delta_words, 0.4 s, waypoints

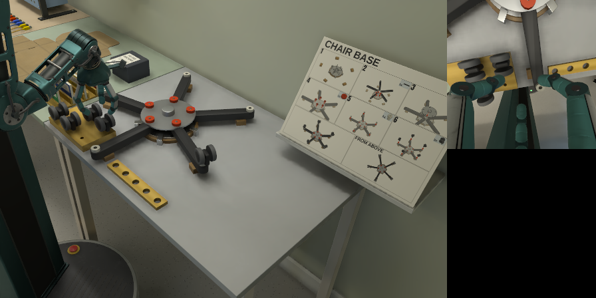R -354 706 1098, 2 100 -2, 8 -2 -100, 63, tips 0 -40 152, 34 20 152, -34 20 152. Base. Camera 1640, 2 61 79, 100 -4 0

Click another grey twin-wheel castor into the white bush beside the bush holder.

R left 108 down 12 away 48 tipaway 1 ccw 9 tipleft 1t500500500i500500500m500500500 B500500500
